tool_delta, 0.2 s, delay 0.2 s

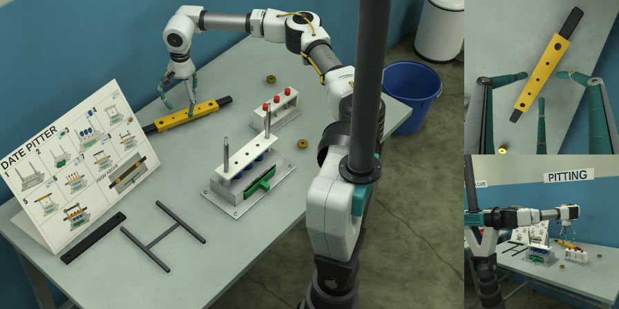R -154 1452 1545, 0 100 0, -48 0 88, 70, tips 0 -41 199, 36 21 199, -36 20 199. Base. Camera 1503, 0 74 68, 100 0 0

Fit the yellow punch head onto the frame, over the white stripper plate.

R498499523500500500499t500500500i500500500m500501500 B500500500
